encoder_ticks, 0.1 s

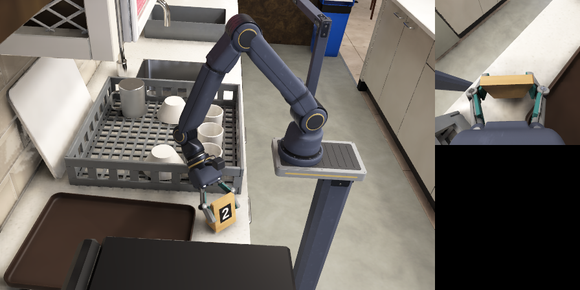R joints -16 37 0 122 51 60 23, 333 221 52, -49 56 -67, 75 66 -1, 69. Camera 372 943 806, -1 -80 -60, -100 -2 5
1868,2466,2048,3437,2627,2726,2305,69

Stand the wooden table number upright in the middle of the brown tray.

1861,2403,2038,3450,2636,2733,2371,60
